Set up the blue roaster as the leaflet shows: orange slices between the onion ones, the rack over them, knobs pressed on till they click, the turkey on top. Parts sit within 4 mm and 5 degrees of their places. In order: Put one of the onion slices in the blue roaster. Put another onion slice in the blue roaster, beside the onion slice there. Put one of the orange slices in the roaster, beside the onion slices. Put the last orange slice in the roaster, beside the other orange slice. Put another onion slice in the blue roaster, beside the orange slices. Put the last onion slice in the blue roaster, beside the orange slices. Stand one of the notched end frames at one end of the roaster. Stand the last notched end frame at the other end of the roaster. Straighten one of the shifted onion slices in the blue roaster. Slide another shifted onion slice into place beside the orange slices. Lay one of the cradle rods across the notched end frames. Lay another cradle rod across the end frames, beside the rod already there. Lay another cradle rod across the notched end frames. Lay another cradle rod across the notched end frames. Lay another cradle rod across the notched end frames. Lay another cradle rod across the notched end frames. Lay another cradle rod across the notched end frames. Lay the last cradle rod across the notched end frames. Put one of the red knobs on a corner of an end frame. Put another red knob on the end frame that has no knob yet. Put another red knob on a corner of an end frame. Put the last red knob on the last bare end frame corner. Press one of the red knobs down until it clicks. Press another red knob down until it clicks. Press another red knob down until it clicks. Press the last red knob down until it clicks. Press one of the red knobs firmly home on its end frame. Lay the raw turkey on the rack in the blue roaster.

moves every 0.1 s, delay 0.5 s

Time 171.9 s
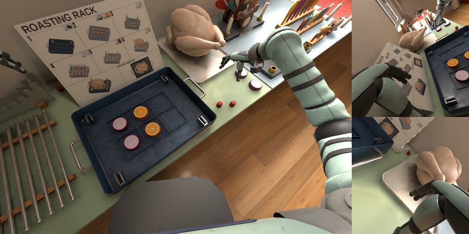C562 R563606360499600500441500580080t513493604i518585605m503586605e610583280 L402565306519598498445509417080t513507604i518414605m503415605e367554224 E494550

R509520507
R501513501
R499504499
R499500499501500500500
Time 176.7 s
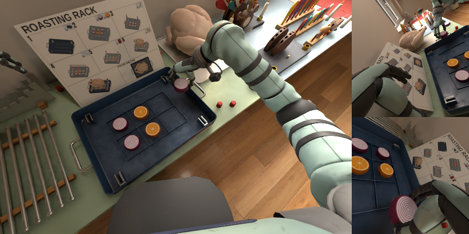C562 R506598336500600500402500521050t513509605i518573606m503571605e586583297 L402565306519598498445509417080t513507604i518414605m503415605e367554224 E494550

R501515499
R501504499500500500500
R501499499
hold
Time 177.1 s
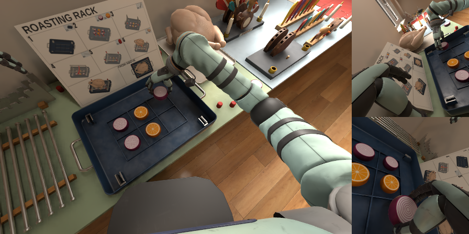C562 R489609333500600500400500500050t513509605i518573606m503571605e570588298 L402565306519598498445509417080t513507604i518414605m503415605e368554224 E494550

hold
hold
hold
R502498499
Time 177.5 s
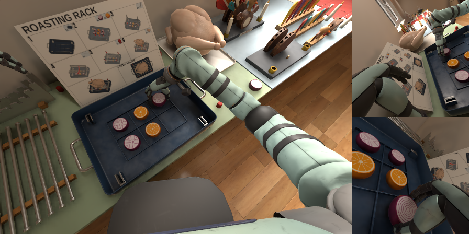C562 R487617333500600500400500500050t513509605i518573606m503571605e569592295 L402565306519598498445509417080t513507604i518414605m503415605e367554224 E494550

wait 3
R501505500
R501511501
R501512500
R501510500
R501505499
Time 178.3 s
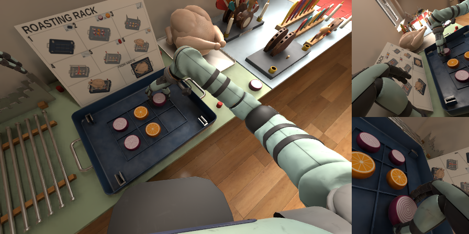C562 R488617333500600500400500500050t513509605i518573606m503571605e569592295 L402565306519598498445509417080t513507604i518414605m503415605e367554224 E494550

hold
hold
hold
R501499500t500507500i500497500m500496500
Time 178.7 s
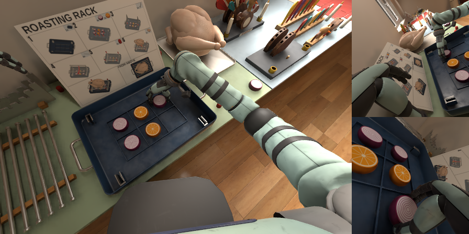C562 R488622333500600500400500500050t513509605i518573606m503571605e568593294 L402565306519598498445509417080t513507604i518414605m503415605e367554224 E494550

Rt499500500i500499500m500499500
R501498499t500499500i500501500m500501500
Rt500499500i500502500m500502500
Rt500499500i500503500m500502500
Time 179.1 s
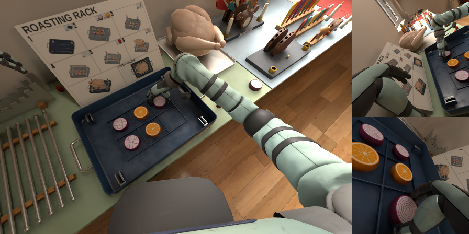C562 R488623333500600500400500500050t513509605i518573606m503571605e568594293 L402565306519598498445509417080t513507604i518414605m503415605e367554224 E494550

Rt500498500i500503500m500503500
Rt500489500i500509500m500508500
Rt500486500i500510500m500512500
Ri500508499
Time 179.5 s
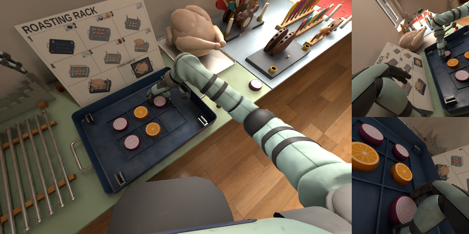C562 R488623333500600500400500500053t513507605i518574606m503572605e568594294 L402565306519598498445509417080t513507604i518414605m503415605e367554224 E494550

Rt500496499i500502499
R501497499
R501495499
R501491499
R501486499
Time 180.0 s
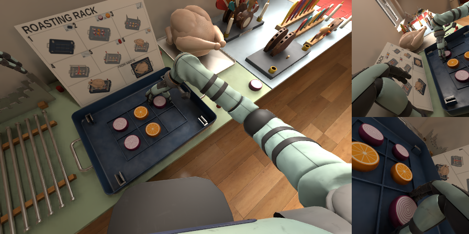C562 R488623333500600500400500500077t512495605i518585605m503583605e568594294 L402565306519598498445509417080t513507604i518414605m503415605e367554224 E494550

R502477500
R503466500
R511461501500502500500
R525461505500506500500e518484508
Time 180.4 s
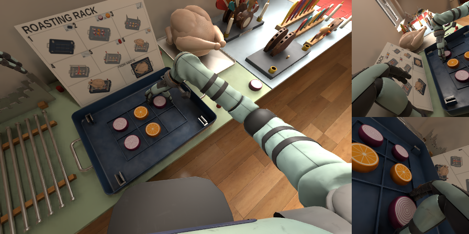C562 R488621333500600500400500500080t512493604i518586605m503586605e568594294 L402565306519598498445509417080t513507604i518414605m503415605e367554224 E494550

R537470508500509500500
R546485510500511500500
R552495511500512500500
R553501511499512500500
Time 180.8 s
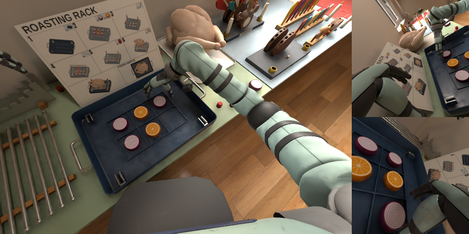C562 R488612333500600500400500500080t512493604i518586605m503586605e570589297 L402565306519598498445509417080t513507604i518414605m503415605e367554224 E494550

R552503511499512500500e532502482
R552504511500513500500e529503480
R552504511500513499500e528500480
R552503512500513499500e526498482
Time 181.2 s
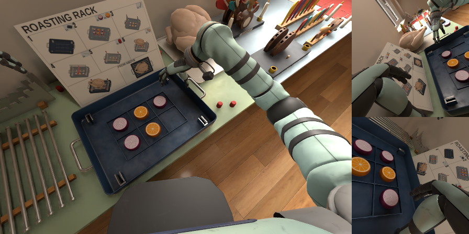C562 R506600338500600501401499515080t512493604i518586605m503586605e582584298 L402565306519598498445509417080t513507604i518414605m503415605e367554224 E494550

R553503512500513500500e524498482
R552504511500512500500e522497482
R552504511500512499500e519496483
R552503511500513499500e516496485
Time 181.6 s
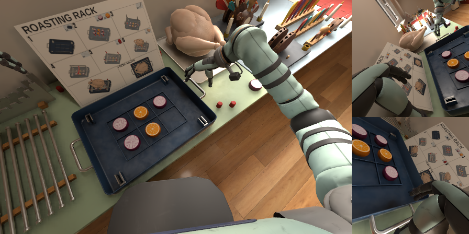C562 R529602343499600500406499534080t512493604i518586605m503586605e598584289 L402565306519598498445509417080t513507604i518414605m503415605e367554224 E494550

R552503511500513499500e514497486
R551504511500512500500
R551504511500512500500
R552503511500513499500
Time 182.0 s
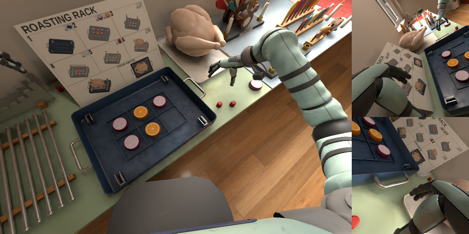C562 R552604348499600500414499551080t512493604i518586605m503586605e609583280 L402565306519598498445509417080t513507604i518414605m503415605e367554224 E494550

R551505511500513499500
R548511511500512499500
R536516508501509499500
R518521503501505499500
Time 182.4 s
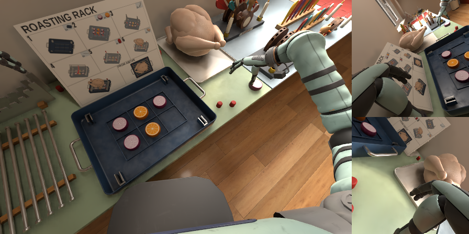C562 R572606353499600500424499565080t512493604i518586605m503586605e616581274 L402564306519598498445509417080t513507604i518414605m503415605e367554224 E494550

R506517501
R501507500
hold
hold
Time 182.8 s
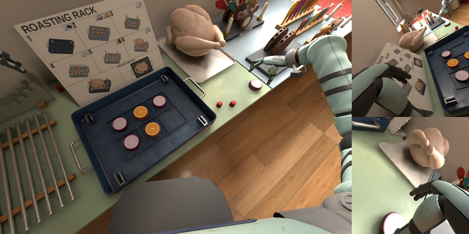C562 R594609358499600499438500578080t512493604i518586605m503586605e619579271 L402564306519598498445509417080t513507604i518414605m503415605e367554224 E494550

hold
hold
R499499499
R498498499
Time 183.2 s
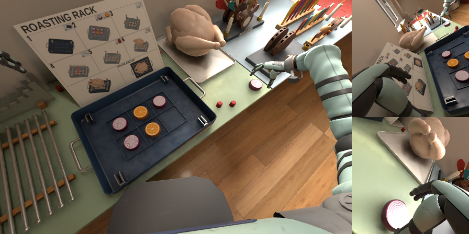C563 R599616359500600500441500581080t512493604i518586605m503586605e618582270 L402564306519598498445509417080t513507604i518414605m503415605e367554224 E494550

R499498499
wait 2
R500506499t500507500i500493500m500494500
R500514499t500513500i500487500m500489500e492510501
R500516499t500513500i500487500m500488500
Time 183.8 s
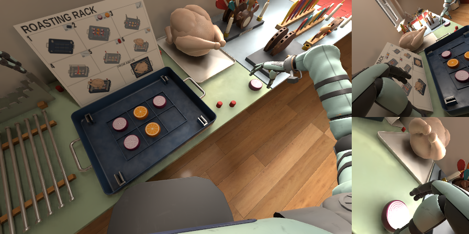C562 R599616359500600500441500581080t512493604i518586605m503586605e618582270 L402564306519598498445509417080t513507604i518414605m503415605e367554224 E494550

R499514499t500511500i500494500m500488500
R500508499i500494500m500495500
R500502499t500502500i500498500
Rt500507500i500495500
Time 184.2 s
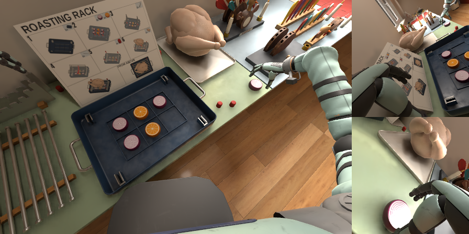C562 R599618359500600500441500581072t513497604i518581605m503582605e618583270 L402564306519598498445509417080t513507604i518414605m503415605e367554224 E494550

Rt501512499i500492500m501497499
Rt501516499i499490500m501496500
Rm500496500
R500498499t501516499i499490500m500495500
